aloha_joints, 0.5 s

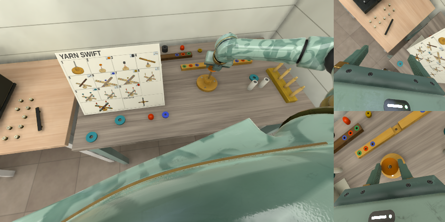R joints 58 68 -79 102 61 -76 -75, 484 -442 139, 41 -29 -86, -57 -82 0, 46. L joints 68 81 -59 132 94 -104 -77, 419 383 333, 47 18 -86, 35 -94 -1, 110. Torso joints 420. Base. Camera 99 -25 638, 43 -18 -89, -39 -92 0
[1.179, 1.418, -1.037, 2.311, 1.648, -1.815, -1.350, 1.00, 1.004, 1.181, -1.373, 1.784, 1.064, -1.325, -1.315, 0.42, 0.420, 0.000, 0.000, 0.000]

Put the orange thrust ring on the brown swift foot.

[1.179, 1.417, -1.037, 2.311, 1.648, -1.816, -1.350, 1.00, 0.949, 1.142, -1.389, 1.715, 0.983, -1.237, -1.312, 0.33, 0.420, 0.000, 0.000, 0.000]
